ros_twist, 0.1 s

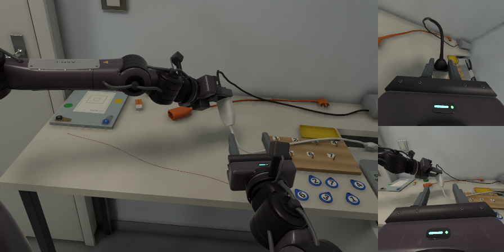R 567 146 182, 62 79 -1, 79 -61 5, 58. L 703 350 154, 92 -4 -39, 23 -75 62, 34. Camera 132 -149 549, 56 62 -55, 76 -65 4

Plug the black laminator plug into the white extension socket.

right_twist: {linear: {x: 0.000, y: 0.000, z: 0.000}, angular: {x: 0.00, y: 0.00, z: 0.00}}
right_gripper: {position: 0.058}
left_twist: {linear: {x: -0.016, y: 0.044, z: -0.068}, angular: {x: -0.53, y: 0.57, z: 0.79}}
left_gripper: {position: 0.024}
